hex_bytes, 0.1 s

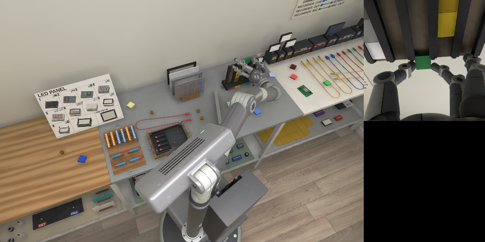R 425 1121 1181, -36 -5 93, -92 -12 -36, 36, tips 0 -33 176, 30 101 173, 0 26 178, -30 101 173. Base. Camera 1334, 0 84 54, 100 0 0

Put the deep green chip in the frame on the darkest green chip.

800800800800800800BE48007F3800800800800800812804800800800800800800
